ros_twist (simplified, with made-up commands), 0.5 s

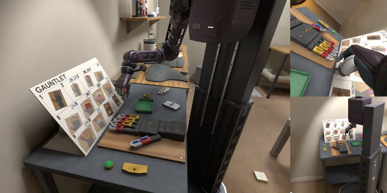R 324 -237 110, 0 1 -100, 82 57 1, 11, tips 13 22 105, 13 56 105, 6 35 59, -8 34 53, -19 34 48. Base. Camera 605 393 478, -47 -75 -47, -85 53 2

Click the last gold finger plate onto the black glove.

twist: {linear: {x: -0.213, y: -0.142, z: 0.000}, angular: {x: -0.02, y: -0.01, z: -0.23}}
gripper: {position: 0.011}
thumb: {thumb_x: 0.000, thumb_y: 0.000, thumb_z: 0.000}
index: {index_x: 0.000, index_y: 0.000, index_z: 0.000}
middle: {middle_x: 0.000, middle_y: 0.000, middle_z: 0.004}
ring: {ring_x: 0.000, ring_y: -0.001, ring_z: 0.004}
little: {little_x: 0.001, little_y: -0.002, little_z: 0.003}
cmd_vel: {linear: {x: 0.000, y: 0.000}, angular: {z: 0.000}}
